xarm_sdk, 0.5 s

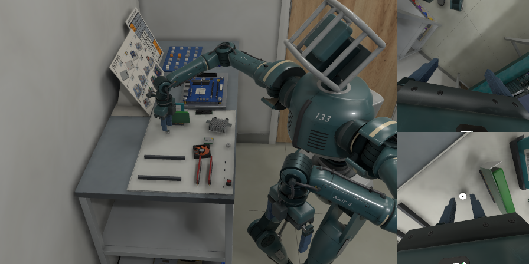R 369 -567 898, 0 0 -100, -81 -59 0, 33. L 413 262 1115, 0 0 -100, 0 100 0, 110. Base. Camera 880 701 1916, -37 -70 -62, -87 49 -4
right.set_servo_cartesian([368.6, -566.7, 897.9, -179.8, 0.2, -53.7])
right.set_gripper_position(258)
left.set_servo_cartesian([413.0, 262.4, 1114.7, -180.0, 0.0, -180.0])
left.set_gripper_position(850)
base.move(0.0, 0.0, 0.0)

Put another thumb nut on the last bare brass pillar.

right.set_servo_cartesian([368.0, -565.9, 874.0, -180.3, 0.0, -53.7])
left.set_servo_cartesian([413.0, 262.4, 1114.6, -180.0, 0.0, -180.0])
